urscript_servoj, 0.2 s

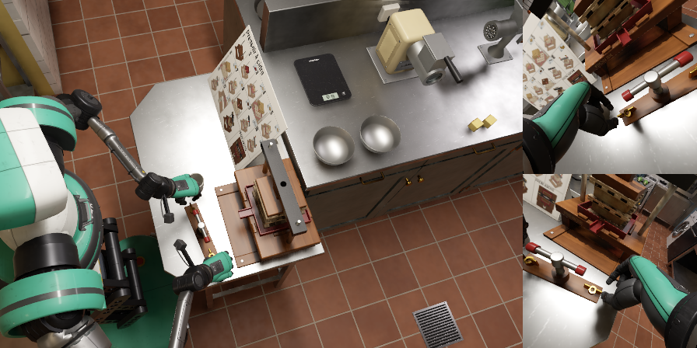R joints 48 62 -89 123 -164 44 -95, 368 -111 69, -3 28 -96, 99 13 1, 7, tips 15 30 124, 16 62 125, 6 44 74, -10 40 66, -22 39 59. L joints 17 41 -61 126 -3 -86 74, 339 103 66, 0 3 -100, -99 -13 0, 8, tips 15 -30 124, 15 -63 125, 6 -43 74, -10 -40 66, -21 -39 60. Torso joints 417. Base. Camera 287 -432 1424, 20 37 -90, 95 -30 9
servoj([0.8395, 1.0847, -1.5572, 2.1457, -2.8578, 0.7674, -1.6577]) # right
rq_move(235) # right
set_thumb([0.015, 0.030, 0.124]) # right
set_index([0.016, 0.062, 0.125]) # right
set_middle([0.006, 0.044, 0.074]) # right
set_ring([-0.010, 0.040, 0.066]) # right
set_little([-0.022, 0.039, 0.059]) # right
servoj([0.2944, 0.7231, -1.0713, 2.1954, -0.0441, -1.5047, 1.2966]) # left
rq_move(235) # left
set_thumb([0.015, -0.030, 0.124]) # left
set_index([0.015, -0.063, 0.125]) # left
set_middle([0.006, -0.043, 0.074]) # left
set_ring([-0.010, -0.040, 0.066]) # left
set_little([-0.021, -0.039, 0.060]) # left
set_torso([0.417])
set_base([0.000, 0.000, 0.0000])

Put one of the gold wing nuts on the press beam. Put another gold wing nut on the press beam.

servoj([0.7015, 1.0557, -1.4273, 2.1247, -2.8684, 0.7822, -1.7165]) # right
rq_move(236) # right
set_thumb([0.015, 0.031, 0.124]) # right
set_index([0.015, 0.063, 0.125]) # right
set_middle([0.006, 0.043, 0.074]) # right
set_ring([-0.011, 0.040, 0.066]) # right
set_little([-0.021, 0.039, 0.059]) # right
servoj([0.2854, 0.7222, -1.0810, 2.1701, -0.0599, -1.4716, 1.3061]) # left
rq_move(236) # left
set_thumb([0.015, -0.031, 0.124]) # left
set_middle([0.006, -0.044, 0.075]) # left
set_torso([0.419])
